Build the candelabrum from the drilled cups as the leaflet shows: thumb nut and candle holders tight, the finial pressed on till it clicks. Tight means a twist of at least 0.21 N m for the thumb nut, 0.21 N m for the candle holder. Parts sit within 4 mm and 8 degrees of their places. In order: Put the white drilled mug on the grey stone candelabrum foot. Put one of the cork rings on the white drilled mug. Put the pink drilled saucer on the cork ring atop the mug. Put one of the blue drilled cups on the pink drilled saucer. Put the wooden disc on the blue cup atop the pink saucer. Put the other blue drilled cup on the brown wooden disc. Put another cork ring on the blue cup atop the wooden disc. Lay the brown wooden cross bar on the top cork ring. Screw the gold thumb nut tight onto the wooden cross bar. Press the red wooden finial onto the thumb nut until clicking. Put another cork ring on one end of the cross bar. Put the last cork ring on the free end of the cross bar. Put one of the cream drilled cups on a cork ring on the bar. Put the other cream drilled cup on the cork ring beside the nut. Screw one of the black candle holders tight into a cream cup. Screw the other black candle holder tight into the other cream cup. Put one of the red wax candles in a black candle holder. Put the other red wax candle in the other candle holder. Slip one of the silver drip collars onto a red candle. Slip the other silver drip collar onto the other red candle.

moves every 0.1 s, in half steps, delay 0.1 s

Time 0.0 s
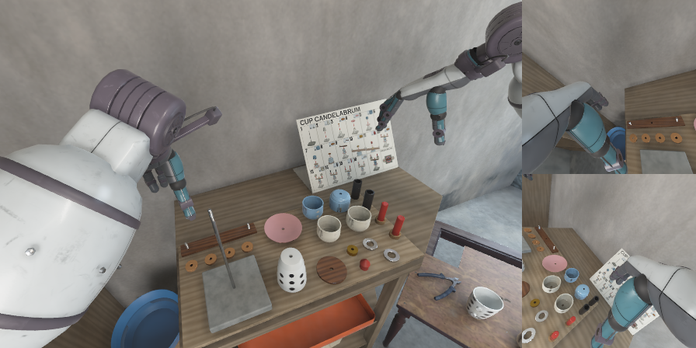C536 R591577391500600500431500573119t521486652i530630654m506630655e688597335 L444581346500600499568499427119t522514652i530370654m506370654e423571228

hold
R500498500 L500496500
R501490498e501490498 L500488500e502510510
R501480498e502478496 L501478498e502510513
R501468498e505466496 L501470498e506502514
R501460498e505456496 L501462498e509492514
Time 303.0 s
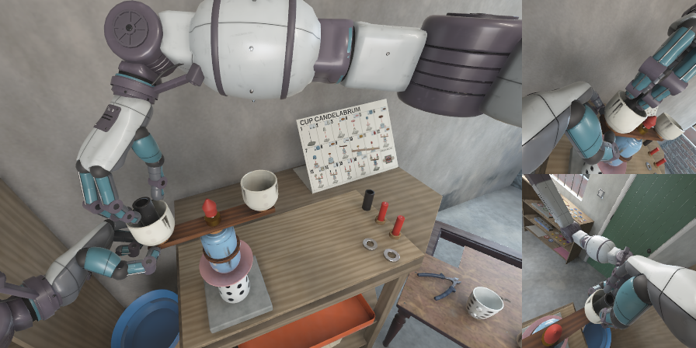C536 R444563326497600499462498408034t521531653i534585654m509585654e555524330 L442591324588537531533500406020t524470634i525415635m509445578e453616190

R497500494502416496500
R498496495502458496500
hold
hold
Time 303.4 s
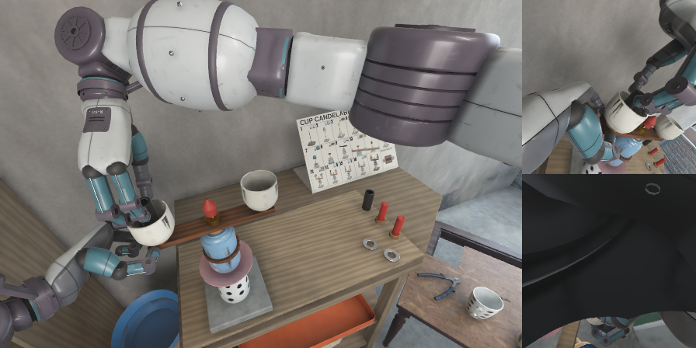C536 R443563325497600498508498400034t521531653i534585654m509585654e541523319 L442591323588537531533500406020t524470634i525415636m509445578e453616190

hold
hold
R496502498
R496502498
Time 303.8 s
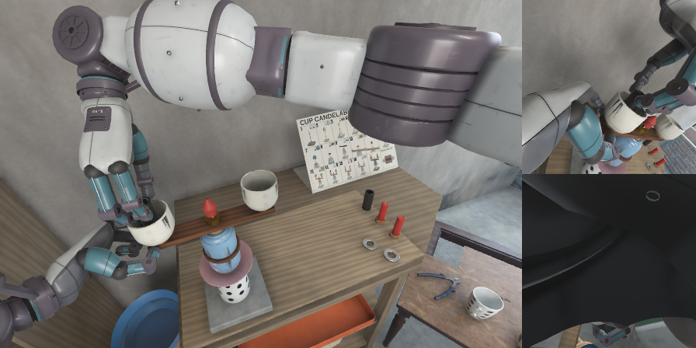C536 R444563325498600499508499400034t521531653i534585654m509585654e541523319 L442591324588537531533500406020t524470634i525415635m509445578e453616190

hold
hold
hold
R498500499t500502500m500498500e499488497
Rt500505500i500497500m500495500e499484497
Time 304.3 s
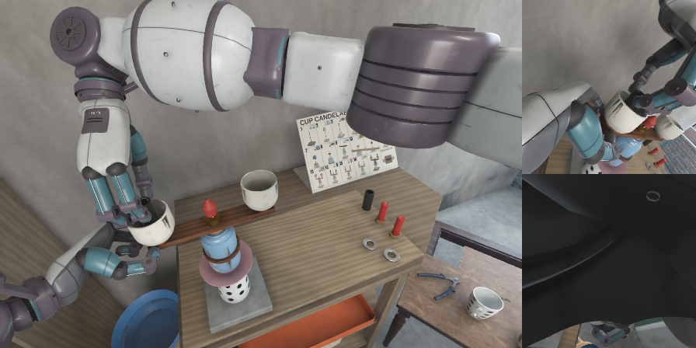C536 R443563325498600499508499400034t521531653i534585654m509585654e540522318 L442591324588537531533500406020t524470634i525415635m509445578e453616190

hold
R500502500500502500500t500504500i500496500m500495500
Rt500499500i500496500m500495500e503492504
R500500500500502500500m500495500
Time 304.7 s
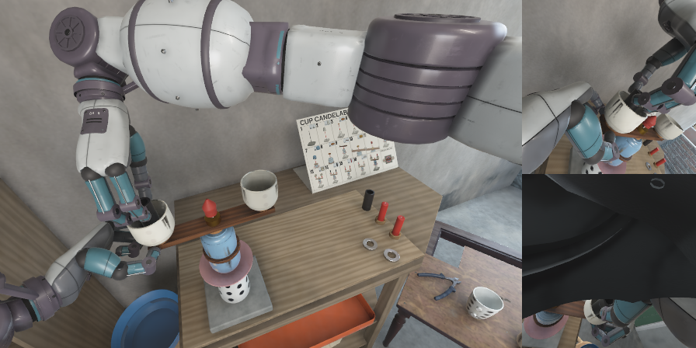C536 R443563325498600499508499400027t521534653i534582654m509580655e540521318 L442591323588537531533500406020t524470634i525416635m509445578e453616190

Ri500496501m500495500
R498500499500508500500m500500499
R499502502500532500500i500495500m500501500
R501502503500562500500t500504499i500499499m500498499
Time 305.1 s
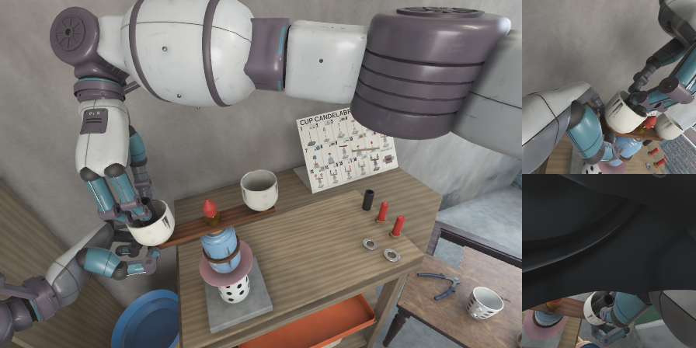C536 R443563325498600499503499400024t521532653i534578655m509576654e543520321 L442591324588537531533500406020t524470634i525415635m509445578e453616190

R504500505497580501500t501508498i499498498m500496499
R505498503496586503500t501511497i499497498m500494498
R502498501498588504500t502510498i499496499e609492567
R501498498498588504500t502508499
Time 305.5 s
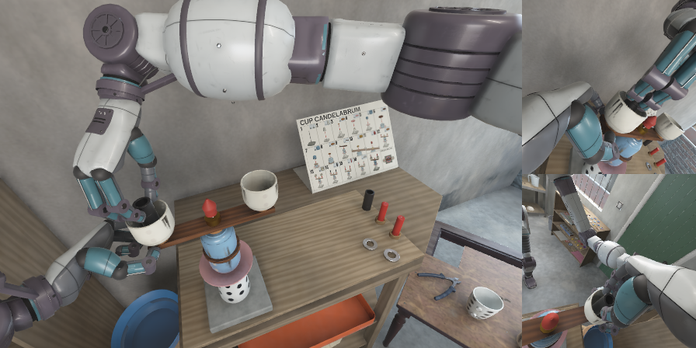C536 R443563325500600500457500410021t521535653i534578654m509576654e558521332 L442591324588537531533500406020t524470634i525416635m509445578e453616190

R502498496498586504500e593460543
R504500497495586504500
R503498499497582505500t502509498e564430516
R501500498498576504500
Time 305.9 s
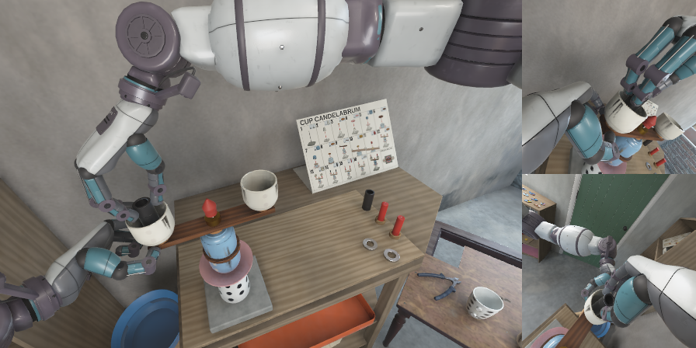C536 R443563325500600499409499458021t521535653i534577654m509575654e579510341 L442591324588537531533500406020t524470634i525416635m509445578e453616190

R502500496499572502500e527406487
R500502496499570502500
R500500496499568502500e500400466
R500500496499568502500
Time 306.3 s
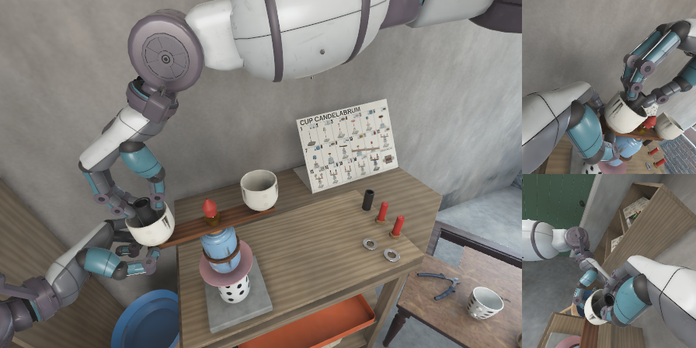C536 R443564325499600499400499507021t520535653i534577654m509575654e581492337 L442591323588537531533500406020t524470634i525416635m509445578e453616190

R500500496500570500500
R500502496500574500500
R500502496500580500500
R499502497501586498500e442480460
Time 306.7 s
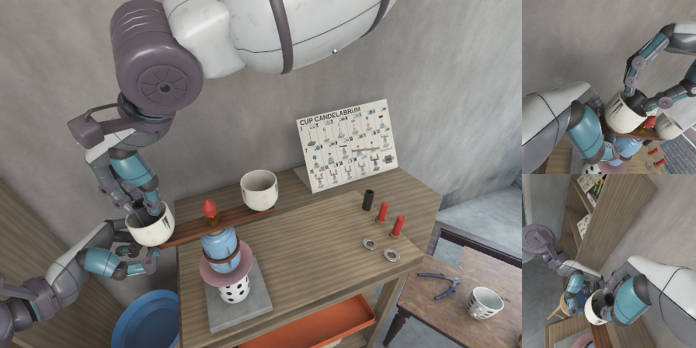C536 R443564325498600498416499554021t520535653i534578654m509576654e576478328 L442591323588537531533500406020t524470634i525416635m509445578e453616190

R497502496501588498500
R496502498501588498500
R496500498501588498500 Lt501490496i502511497
R496500495502566496500
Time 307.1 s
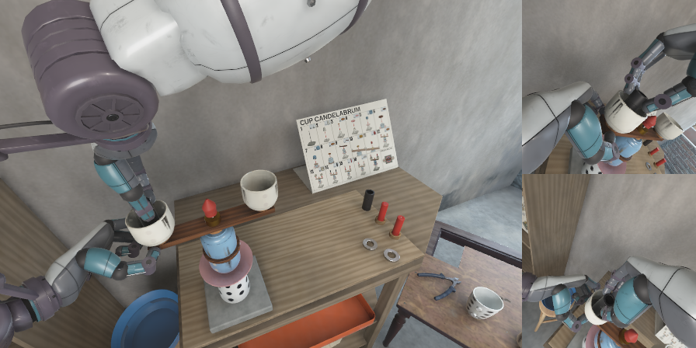C536 R444564325497600498455501590021t520535653i534578654m509575654e566477322 L442591324588537531533500406020t524470634i525416635m509445578e453616190

R496500495504534497500
hold
Rt504508499m499494498
hold
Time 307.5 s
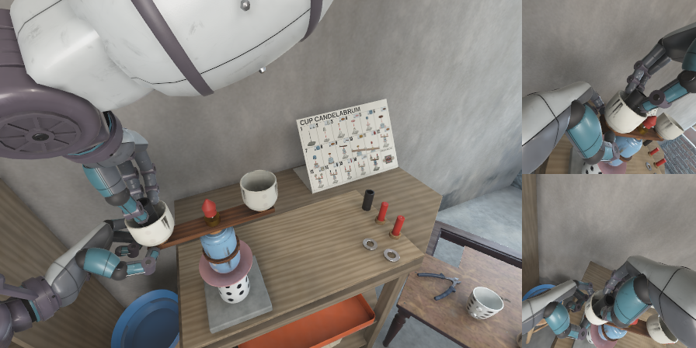C536 R444564325498600499484500599021t520535653i534577654m509576654e558477317 L442591324588537531533500406020t524470633i526415636m509445578e453616190

Rt503506499i500498499m500496498
R495498497t500502500i500499500m500499500
R495498497500498500500t499500500i500501500m501501500
Rt500499500
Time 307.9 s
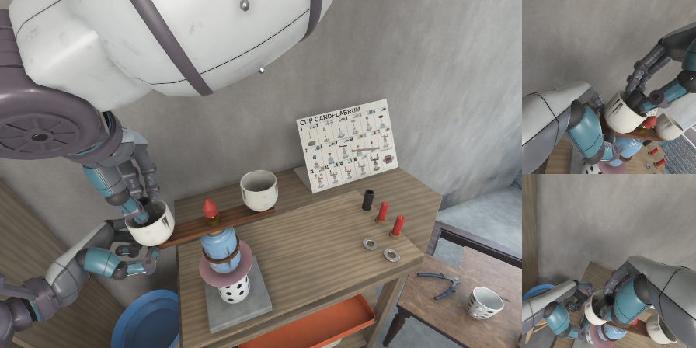C536 R443563325498600499484500599022t520534653i534578655m509576655e558477316 L442591324588537531533500406020t524470633i526415636m509445578e453616190

R496498498500488500500i500501500m500501500
R496498498500454500500t500499499i500502500e540500528
R499498497500418500500t500496499i500504500m500503499
R503498499499398502500t500495500i500506500m500507499e587522567
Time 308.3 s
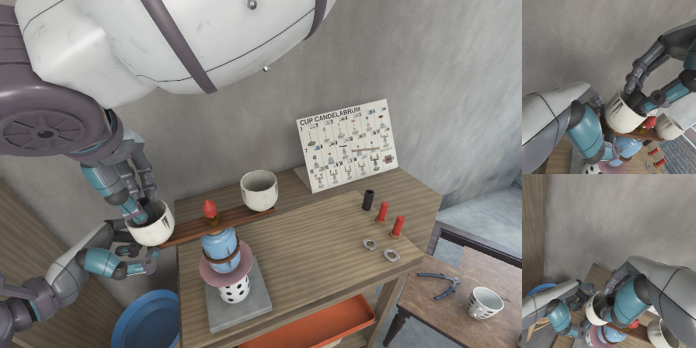C536 R443563325499600499471500596025t520533653i534579655m509579655e561477319 L442591323588537531533500406020t524470633i526415636m509445578e453616190

R504502502499396502500t501496500m500508498
R501498503501406503500t501499501m500506500
R499500502501418503500t501501500m500501500e553560553
R497498501498424504500
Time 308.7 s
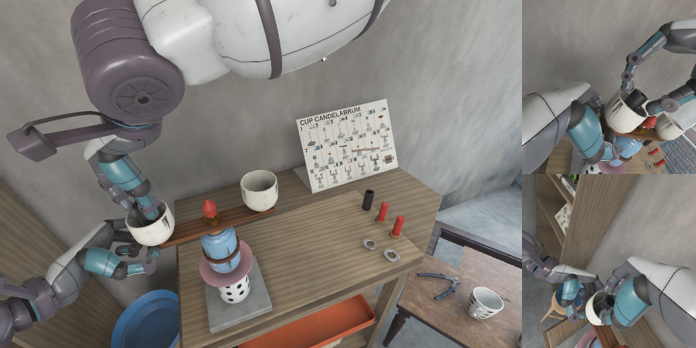C536 R443563325499600500413499549036t521529653i534585655m509587654e578486333 L442591324587537531533500406020t524470633i526415636m509445578e453616190

R499500502498428504500
R501500503499430502500
R499500502500430500500
R497500501500428500500
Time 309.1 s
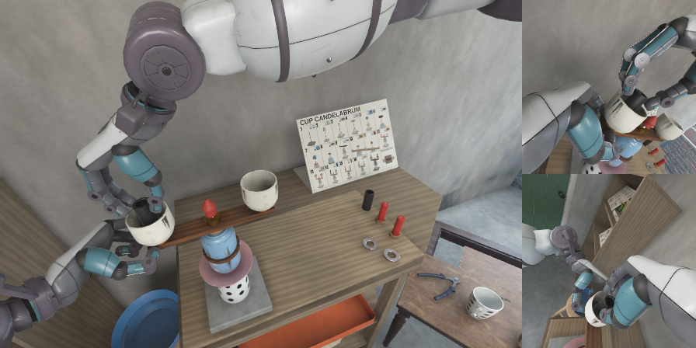C536 R443563325498600500400498501035t521530653i534585655m509586654e582502340 L442591324587537531533500406020t524470633i526415636m509445578e453616190

R499502502498426499500
R501502503498424499500
R500502500500418500500
R499502497500412500500e423552470
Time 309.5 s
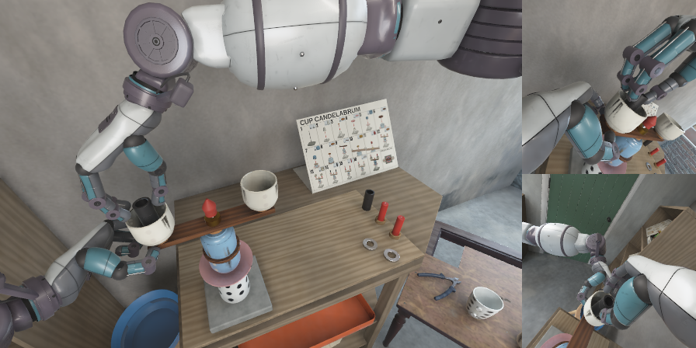C536 R443563325498600500410498457035t521530653i534585655m509586654e578515341 L442591324587537531533500406020t524470633i526415636m509445578e453616190

R498502499501404498500
R498500499502396496500
R499502497502392496500e365502412
R498500495502392496500
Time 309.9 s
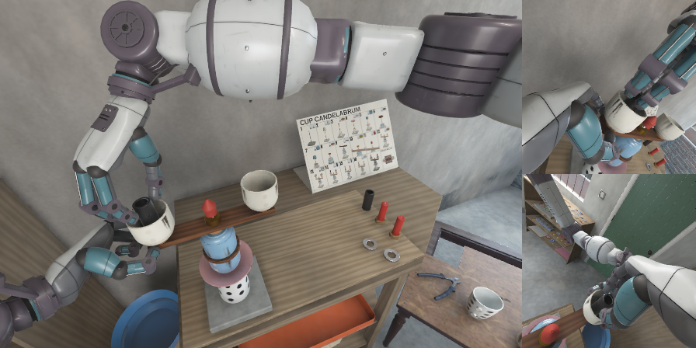C536 R443563326497600499455498411035t521530653i534585655m509586654e560524333 L442591324588537531533500406019t524470633i526415636m509445578e453616190

R500498496502420496500
hold
hold
R504498502502498496500
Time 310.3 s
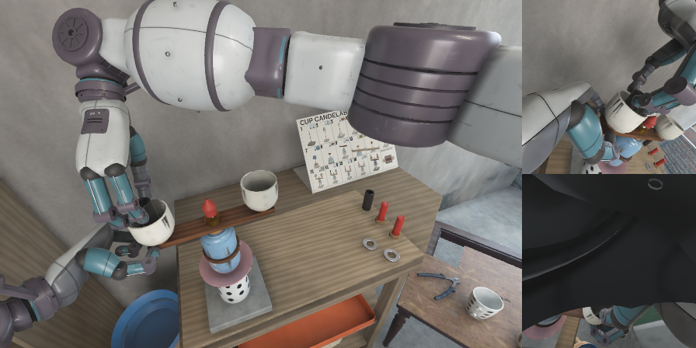C536 R443563325497600498507498400035t521530653i534585655m509586654e540522318 L442591324588537531533500406020t525470633i526415636m509445578e453616190

hold
hold
hold
hold
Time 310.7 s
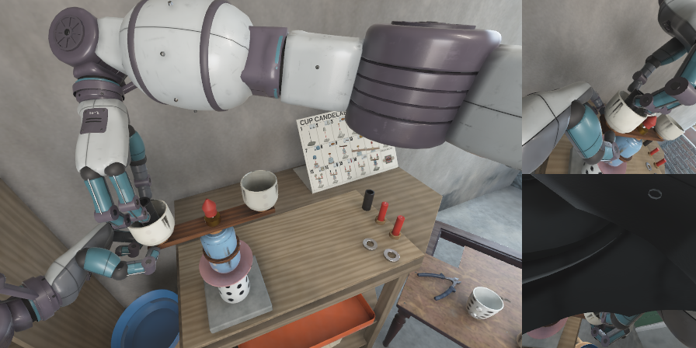C536 R443563325498600498508499400035t521530653i534585655m509586654e539522317 L442591324588537531533500406020t525470633i526415636m509445578e453616190

hold
R503500504
R503500504
R504500502
